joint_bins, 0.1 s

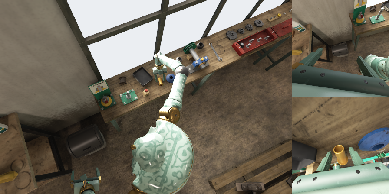R joints -47 89 17 66 -94 107 -13, 215 -605 20, -32 46 -83, -82 -57 0, 55. L joints 70 64 -18 141 134 -116 -140, 375 223 359, 53 -40 -74, -82 -44 -35, 110. Torso joints 335. Base. Camera 142 48 1355, 9 -32 -94, -93 -38 4

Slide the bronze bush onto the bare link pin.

131 124 131 130 121 131 129 34 128 128 128 128 128 128 128 255 128 128 128 128
